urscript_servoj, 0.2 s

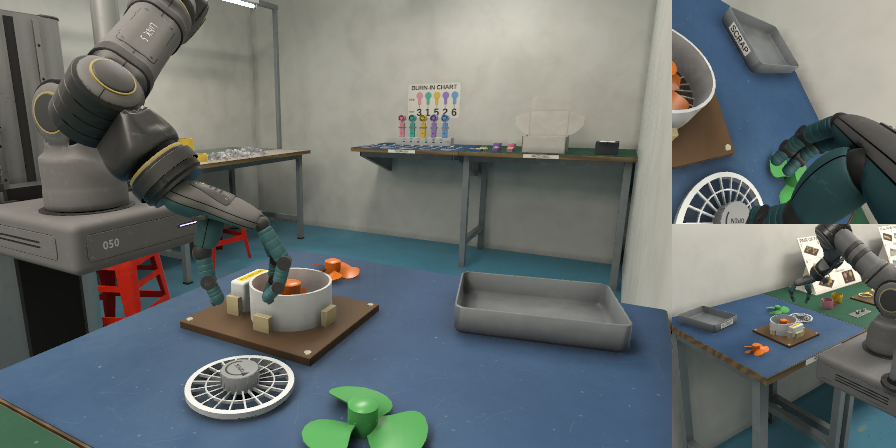R joints -12 53 -56 95 -84 -66 65, 546 -155 894, 11 -3 -99, 86 51 8, 37, tips 13 14 105, 20 63 105, 5 65 105. Torso joints 542. Base. Camera 853 -493 1064, -50 84 -23, 86 51 -1
servoj([-0.2043, 0.9190, -0.9826, 1.6609, -1.4582, -1.1519, 1.1339])
rq_move(137)
set_thumb([0.013, 0.014, 0.105])
set_index([0.020, 0.063, 0.105])
set_middle([0.005, 0.065, 0.105])
set_torso([0.542])
set_base([0.000, 0.000, 0.0000])

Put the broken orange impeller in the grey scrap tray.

servoj([-0.4488, 0.6804, -1.0166, 2.0733, -1.2149, -1.0445, 0.7529])
rq_move(136)
set_thumb([0.013, 0.013, 0.105])
set_middle([0.005, 0.064, 0.105])
set_base([0.000, 0.000, -0.0001])
